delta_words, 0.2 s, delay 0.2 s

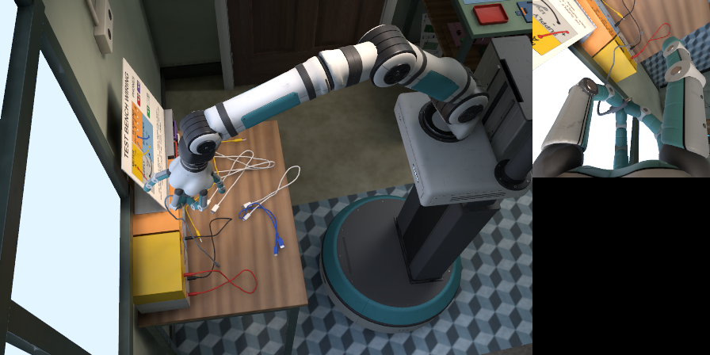R -197 1104 574, -24 97 -9, 12 -6 -99, 7, tips 0 -11 132, 89 -29 145, 7 10 132, -7 10 132, -89 -29 145. Base. Camera 2360, 0 87 50, 100 0 0

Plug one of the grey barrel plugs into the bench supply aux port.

R near 1 close 7t500512490i500500500m493490491r507491491l500500500 B500500500
